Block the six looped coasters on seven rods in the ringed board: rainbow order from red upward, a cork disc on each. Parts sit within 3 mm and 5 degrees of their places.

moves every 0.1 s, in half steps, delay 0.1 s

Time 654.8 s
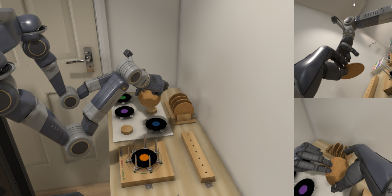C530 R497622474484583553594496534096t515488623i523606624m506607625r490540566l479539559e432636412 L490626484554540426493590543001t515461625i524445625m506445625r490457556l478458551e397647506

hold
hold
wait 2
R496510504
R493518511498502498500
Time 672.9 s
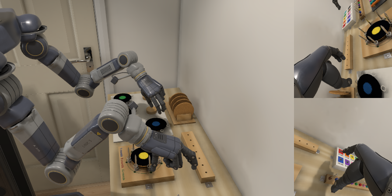C530 R512631376520598498598479493096t515488623i524604625m506606626r490541566l479539560e426643389 L504638469534594503451515586057t515489624i524418625m506417625r490460566l478461560e417635516

L514498565505518486500t500496500m500505500
L516500566503518486500t500496500i500505500m500505500
L516500568503520488500t500496500i500505500m500505500
L516498568505520488500t500496500i500505500m500505500
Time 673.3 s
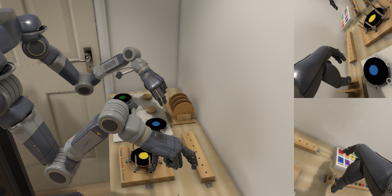C530 R512631376520598498598479493096t515488623i524604625m506606626r490541566l479539560e426643389 L508638484544590500465517592046t515484624i524424626m506423625r490460566l478461560e415634521

L516498566505518486500t500496500i500505500m500505500
L516498566505518486500t500496500i500505500m500505500
L515500563505518488500t500496500i500505500m500505500
L513500559505518488500t500495500i500504500m500505500
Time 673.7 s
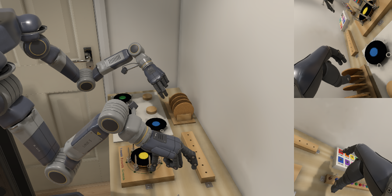C530 R512631376520598498598479493096t515488623i524604625m506606626r490541566l479539560e426643389 L513637499552585496481516597034t515479625i524430626m506430625r490460566l478461560e417630526

L514502551505516488500t500495500i500505500m500505500
L511504537503514488500t500495500m500504500e508482519
L514512529503510492500t500495500i500504500m500504500
L523524530t500498500i500501500m500501500
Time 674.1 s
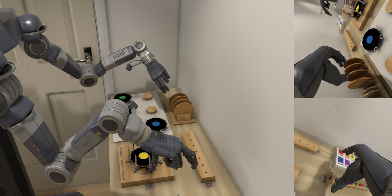C530 R512631376520598498598479493096t515488623i524604625m506606626r490541566l479539560e426643389 L516638509558581492493515599023t515473625i524436626m506435625r490460566l478461560e418627530

L528530524t500495499i500503499m500503499r500500499l501500499
L525530514t500497500i500501500m500502500r500499500l501500500
L516520505t500497499i500502499m500502499r500500499
L504508500t500495498i500503499m500502499r500500497l500500498
